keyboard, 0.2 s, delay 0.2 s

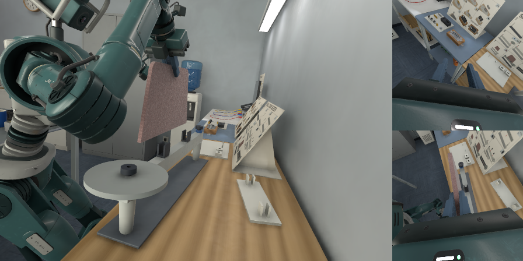R -68 -15 664, 21 71 67, 96 0 -30, 10. L -202 46 1297, 72 57 39, 47 -1 -88, 44. Base. Camera 337, 2 22 97, 99 -11 0

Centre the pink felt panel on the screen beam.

R> d4 f1 s1 x3
